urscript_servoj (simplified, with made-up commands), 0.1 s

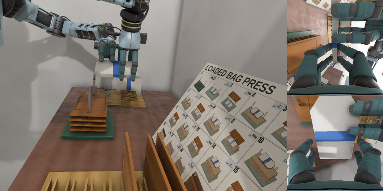R joints 93 8 -91 66 107 -74 -39, 521 85 224, -4 37 -93, -10 92 37, 107, tips 19 -62 131, 19 61 131, -19 61 131, -19 -61 131. L joints 47 68 -55 111 -50 51 -67, 453 118 231, 9 -90 -44, 4 -43 90, 4, tips 19 9 130, 19 -11 131, -19 -10 131, -19 10 131. Torso joints 739. Base. Camera 517 -639 333, 10 96 -27, 99 -7 10
right: servoj([1.6273, 0.1312, -1.5816, 1.1555, 1.8618, -1.2871, -0.6871])
right: rq_move(11)
right: set_thumb([0.019, -0.062, 0.131])
right: set_index([0.019, 0.061, 0.131])
right: set_middle([-0.019, 0.061, 0.131])
right: set_ring([-0.019, -0.061, 0.131])
left: servoj([0.8208, 1.1795, -0.9547, 1.9349, -0.8797, 0.8943, -1.1665])
left: rq_move(246)
left: set_thumb([0.019, 0.009, 0.130])
left: set_index([0.019, -0.011, 0.131])
left: set_middle([-0.019, -0.010, 0.131])
left: set_ring([-0.019, 0.010, 0.131])
set_torso([0.739])
set_base([0.000, 0.000, 0.0000])

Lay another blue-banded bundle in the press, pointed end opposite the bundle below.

right: servoj([1.6204, 0.1312, -1.5848, 1.1591, 1.8551, -1.2771, -0.6847])
right: rq_move(10)
right: set_middle([-0.019, 0.062, 0.131])
right: set_ring([-0.019, -0.062, 0.131])
left: servoj([0.8178, 1.1756, -0.9552, 1.9360, -0.8803, 0.8885, -1.1708])
left: rq_move(255)
left: set_thumb([0.019, -0.019, 0.111])
left: set_index([0.019, 0.030, 0.096])
left: set_middle([-0.019, 0.032, 0.095])
left: set_ring([-0.019, -0.031, 0.096])
set_base([0.000, 0.000, 0.0001])
